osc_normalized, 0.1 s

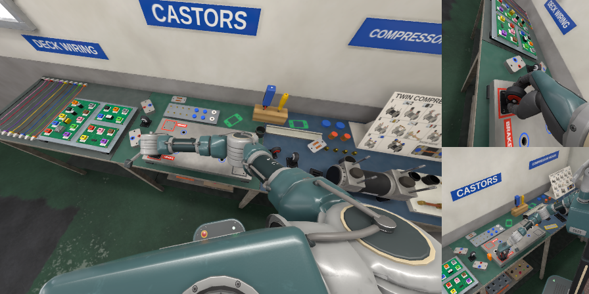R 528 256 73, 7 -2 -100, 79 61 4, 23, tips 15 28 124, 24 66 126, 6 67 126, -10 43 56, -22 42 51. Base. Head -10 60. Camera 139 -12 719, 48 -9 -87, -17 -98 0

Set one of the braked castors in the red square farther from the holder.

[0.000, 0.000, 0.000, -0.004, 0.004, -0.096, 0.82, 0.000, 0.000, 0.000, 0.000, 0.000, 0.000, 0.000, 0.000, 0.000, 0.000, 0.000, 0.000, 0.000, 0.000, 0.000, 0.000, 0.000, 0.000, 0.000, 0.000]
